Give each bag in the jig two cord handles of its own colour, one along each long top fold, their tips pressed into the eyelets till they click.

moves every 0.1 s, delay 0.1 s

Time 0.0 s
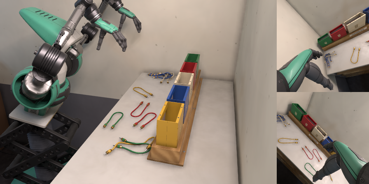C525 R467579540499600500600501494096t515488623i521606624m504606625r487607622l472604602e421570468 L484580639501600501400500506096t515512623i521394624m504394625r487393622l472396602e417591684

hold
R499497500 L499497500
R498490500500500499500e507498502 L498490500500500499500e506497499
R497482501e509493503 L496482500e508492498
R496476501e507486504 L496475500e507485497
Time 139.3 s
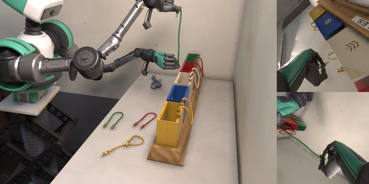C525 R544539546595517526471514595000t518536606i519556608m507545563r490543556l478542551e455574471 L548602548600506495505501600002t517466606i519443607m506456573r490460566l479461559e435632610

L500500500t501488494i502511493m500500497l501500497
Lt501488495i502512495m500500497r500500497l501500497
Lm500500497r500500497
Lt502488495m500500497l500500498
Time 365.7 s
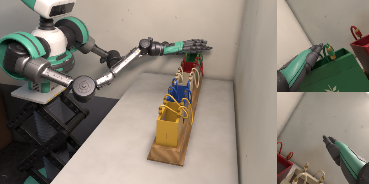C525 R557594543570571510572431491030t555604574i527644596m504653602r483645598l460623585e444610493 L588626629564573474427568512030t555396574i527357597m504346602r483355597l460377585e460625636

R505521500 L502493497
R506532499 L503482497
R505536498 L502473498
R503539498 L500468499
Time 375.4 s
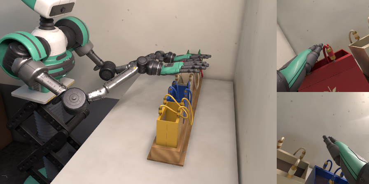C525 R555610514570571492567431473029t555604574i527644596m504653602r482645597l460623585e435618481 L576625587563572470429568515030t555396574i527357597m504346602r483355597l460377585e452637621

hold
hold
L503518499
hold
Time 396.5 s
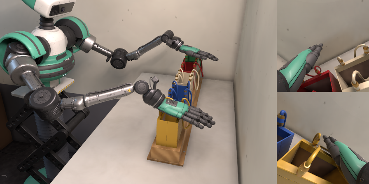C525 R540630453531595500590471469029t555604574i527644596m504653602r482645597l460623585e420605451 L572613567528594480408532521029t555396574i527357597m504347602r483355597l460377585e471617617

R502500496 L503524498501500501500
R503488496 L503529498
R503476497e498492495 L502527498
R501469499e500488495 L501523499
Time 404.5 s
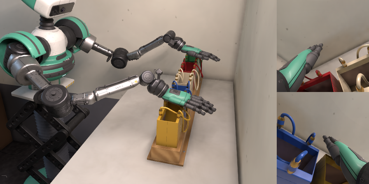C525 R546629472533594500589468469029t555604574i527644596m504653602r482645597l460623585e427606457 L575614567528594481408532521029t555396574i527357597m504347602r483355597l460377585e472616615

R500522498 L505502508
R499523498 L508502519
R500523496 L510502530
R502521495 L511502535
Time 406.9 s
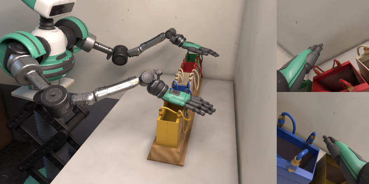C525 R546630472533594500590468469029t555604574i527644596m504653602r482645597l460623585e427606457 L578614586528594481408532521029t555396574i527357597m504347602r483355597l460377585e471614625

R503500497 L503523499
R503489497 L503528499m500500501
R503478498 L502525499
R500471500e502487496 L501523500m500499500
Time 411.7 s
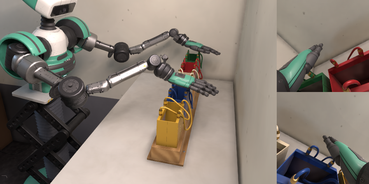C525 R553618494534594501589468468029t555604574i527644596m504653602r482645597l460623585e438600469 L585619606528594480408532521030t555396574i527357597m504346602r483355597l460377585e471611631

R500493499 L502524502
L503522499
L503518500
L502519500
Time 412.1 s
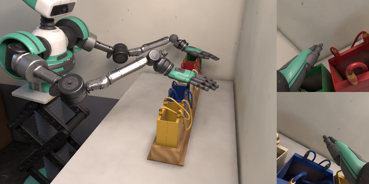C525 R553615494534594501589468468029t555604574i527644596m504653602r482645597l460623585e438599469 L586627608529594481408533521030t555396574i527357597m504346602r483355597l460377585e470613631

R501501500 L502521500
L503522500
L503523500
L503524500
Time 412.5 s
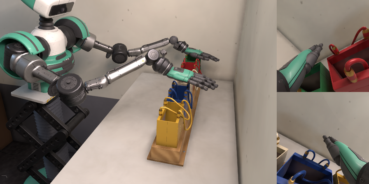C525 R552615494535594501589467468029t555604574i527644596m504653602r482645597l460623585e438599469 L587628608530594482408533521030t555396574i527357597m504346602r483355597l460377585e470613630

L503524500
hold
hold
L502524499
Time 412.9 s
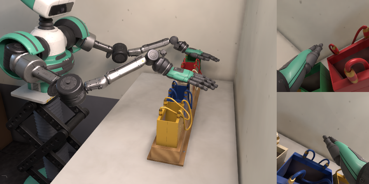C525 R552615494535594501589467468029t555604574i527644596m504653602r482645597l460623585e438599469 L587628608530594483408533521030t555396574i527357597m504346602r483355597l460377585e471612630

hold
R505502502
hold
hold
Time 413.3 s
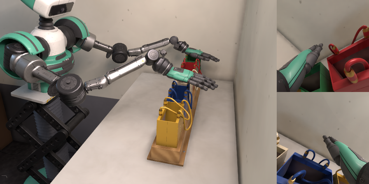C525 R552615494535594501589467468029t555604574i527644596m504653602r482645597l460623585e439599469 L587629608530594483408533521030t555396574i527357597m504346602r483355597l460377585e471612630

hold
hold
R505502503
R506502512 L501524498
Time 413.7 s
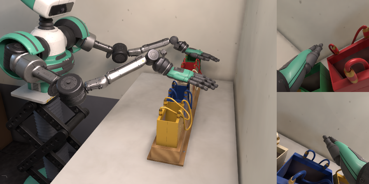C525 R552615494535594501589467468029t555604574i527644596m504653602r482645597l460623585e439599469 L587629608529594483408533522030t555396574i527357597m504346602r483355597l460377585e471612630

R509502523 L499525498
R511502535 L501525497
R512501542 L504522497
R511502539 L506522498
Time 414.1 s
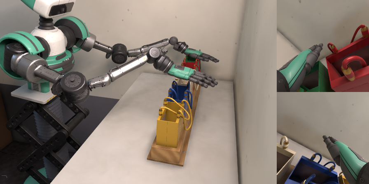C525 R554615504535594501589468468029t555604574i527644596m504653602r482645597l460623585e443598477 L586629608529594483408533521030t555396574i527357597m504346602r483355597l460377585e470613630

R510502529 L506522500
R508502516500500501500 L504522502
L502522503
L501522502
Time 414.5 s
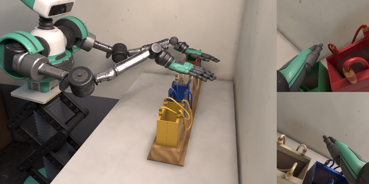C525 R556614514534594501589468468029t555604574i527644596m504653602r482645597l460623585e445597483 L587629608530594483408533521030t555396574i527357597m504346602r483355597l460377585e470613630

L500522501
L501522499
L503522498
hold
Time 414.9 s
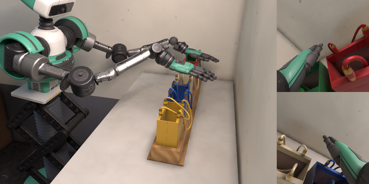C525 R556614514534594501589468468029t555604574i527644596m504653602r482645597l460623585e445597483 L587629608530594483408533521030t555396574i527357597m504346602r483355597l460377585e470613630

hold
hold
hold
hold
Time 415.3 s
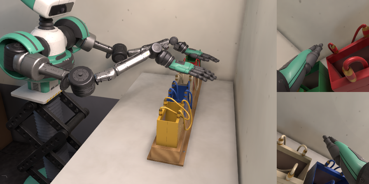C525 R556614515534594501589468468029t555604574i527644596m504653602r482645597l460623585e445597483 L587629608530594483408533521030t555396574i527357597m504346602r483355597l460377585e470613630

R504504501
hold
hold
hold
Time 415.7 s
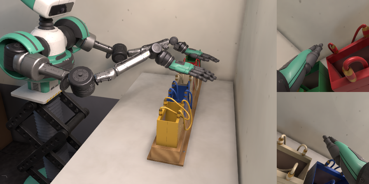C525 R556615514534594501589468468029t555604574i527644596m504653602r482645597l460623585e445597483 L587629608530594483408533521030t555396574i527357597m504346602r483355597l460377585e470613630

R504513501 L503511499
R504523500e498506497 L503500499
R504528500 L503488499
R503525500 L502478499
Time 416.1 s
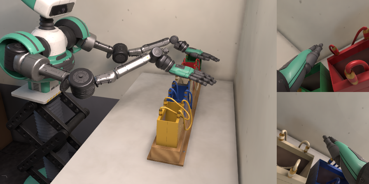C525 R557622514534594501589468468029t555604574i527644596m504653602r482645597l460623585e445600482 L587627608528594482407531521030t555396574i527357597m504346602r483355597l460377585e471612630

R501521500 L500470499
R501517498 L498470500
R501516497 L499478500
R502519497500500500500 L501488500
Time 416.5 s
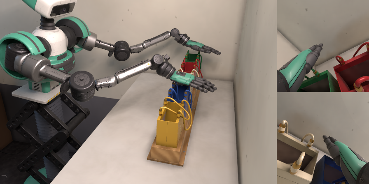C525 R558628514534594501589468468029t555604574i527644596m504653602r482645597l460623585e444602483 L587616608528594481408532521030t555396574i527357597m504346602r483355597l460377585e473608630

R503520497 L502496499
R503520497
R502521497
R502522497
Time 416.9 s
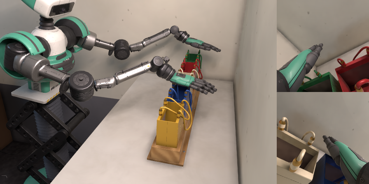C525 R558629514535594500589467469029t555604574i527644596m504653602r482645597l460623585e444602483 L586614608528594481408532521030t555396574i527357597m504346602r483355597l460377585e473607630

hold
hold
hold
hold
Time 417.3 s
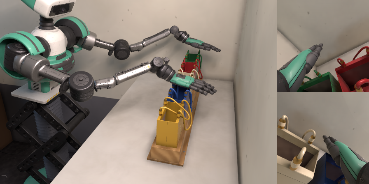C525 R558630513534594500589468469029t555604574i527644596m504653602r482645597l460623585e444603483 L587614608528594481408532521030t555396574i527357597m504346602r483355597l460377585e473607630

hold
hold
L504502500
L504502501
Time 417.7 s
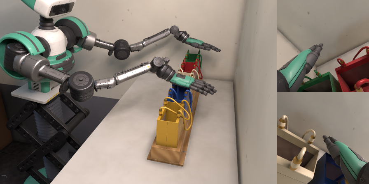C525 R558630513534594500589468469029t555604574i527644596m504653602r482645597l460623585e444603483 L587614608528594481408532521030t555396574i527357597m504346602r483355597l460377585e473607630

hold
L503503500
hold
hold
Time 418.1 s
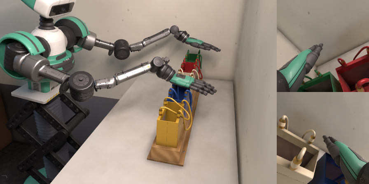C525 R558630514534594500589468469029t555604574i527644596m504653602r482645597l460623585e444603483 L587614608528594481408532521030t555396574i527357597m504346602r483355597l460377585e473607630

R504508497 L506503509
R504498497 L508503520500499501500
R504487498 L511503530500498501500
R502477499 L510504535500498500500
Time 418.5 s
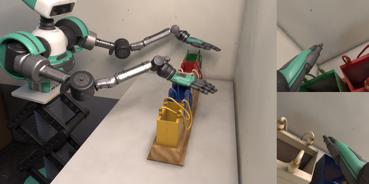C525 R559628513533594500589469468029t555604574i527644596m504653602r482645597l460623585e444602483 L589615616528594481407531520030t555396574i527357597m504346602r483355597l460377585e474604632

R499470500 L507510534500498500500
R498471500e503486498 L505518529500498500500
R499480500e503488498 L503524517
R501488499 L502525507501499499500
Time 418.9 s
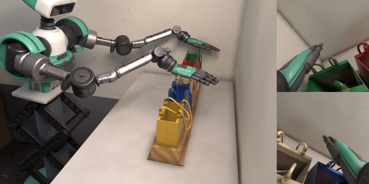C525 R559616513534594501589468468029t555604574i527644596m504653602r482645597l460623585e445596483 L592621627528594481407531518030t555396574i527357597m504346602r483355597l460377585e475601633

R500496499 L502525500
L503520498
L502518499
L502520500500500501500
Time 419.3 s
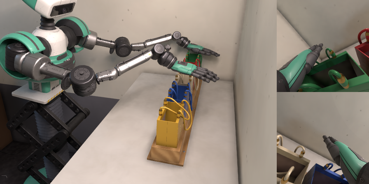C525 R558615513534594501589468468029t555604574i527644596m504653602r482645597l460623585e446596482 L593628627530594482407533517030t555396574i527357597m504346602r483355597l460377585e474603632

L502523500
L503522500
L503523500
L503524500
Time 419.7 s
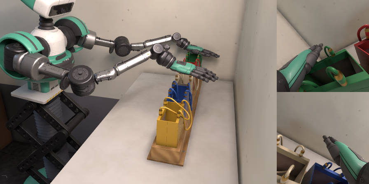C525 R558614513535594501589468468029t555604574i527644596m504653602r482645597l460623585e445596482 L593629627530594483407533517030t555396574i527357597m504346602r483355597l460377585e475602632

hold
hold
hold
hold
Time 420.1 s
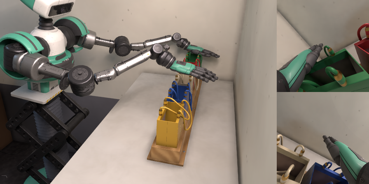C525 R557614513535594501589468468029t555604574i527644596m504653602r482645597l460623585e446596482 L593629627530594484407533517030t555396574i527357597m504346602r483355597l460377585e475602632

R506502502
hold
hold
hold
